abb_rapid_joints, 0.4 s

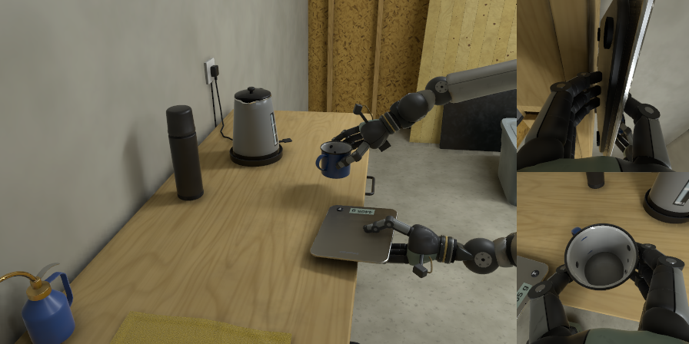R joints 55 6 -77 59 -23 -10 145, 677 180 100, 43 69 -58, 85 -53 0, 75, tips 0 -47 145, 23 43 147, 0 46 147, -23 43 147. L joints -18 -1 -26 77 70 21 -156, 423 294 23, 78 62 2, -2 -1 100, 9, tips 0 18 145, 23 -9 146, 0 -9 146, -23 -9 146. Torso joints 908. Camera -198 916 632, 78 -43 -45, -50 -86 -5
T_ROB_R: MoveAbsJ [54.7,6.2,-77.4,59.0,-22.6,-9.6,145.4], vmax, fine, tool0;
T_ROB_R: g_MoveTo 75.4;
T_ROB_R: Set_thumb [0.0,-47.4,145.1];
T_ROB_R: Set_index [23.0,43.4,146.5];
T_ROB_R: Set_middle [0.0,45.7,146.6];
T_ROB_R: Set_ring [-23.0,42.7,146.6];
T_ROB_L: MoveAbsJ [-18.1,-1.4,-26.2,76.8,70.4,21.1,-156.3], vmax, fine, tool0;
T_ROB_L: g_MoveTo 8.6;
T_ROB_L: Set_thumb [0.0,17.5,144.7];
T_ROB_L: Set_index [23.0,-8.7,146.1];
T_ROB_L: Set_middle [0.0,-8.8,146.1];
T_ROB_L: Set_ring [-23.0,-8.7,145.6];
Set_torso [907.9];

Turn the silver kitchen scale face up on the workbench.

T_ROB_R: MoveAbsJ [54.7,6.3,-77.4,59.1,-22.6,-9.6,145.4], vmax, fine, tool0;
T_ROB_R: g_MoveTo 60.4;
T_ROB_R: Set_thumb [0.0,-21.5,141.2];
T_ROB_R: Set_index [23.0,28.8,144.9];
T_ROB_R: Set_middle [0.0,31.0,145.7];
T_ROB_R: Set_ring [-23.0,28.2,144.8];
T_ROB_L: MoveAbsJ [-17.1,-2.2,-25.1,73.4,69.6,21.1,-154.5], vmax, fine, tool0;
T_ROB_L: g_MoveTo 10.8;
T_ROB_L: Set_thumb [0.0,18.7,144.8];
T_ROB_L: Set_index [23.0,-9.8,146.1];
T_ROB_L: Set_middle [0.0,-9.8,146.1];
T_ROB_L: Set_ring [-23.0,-9.7,145.6];
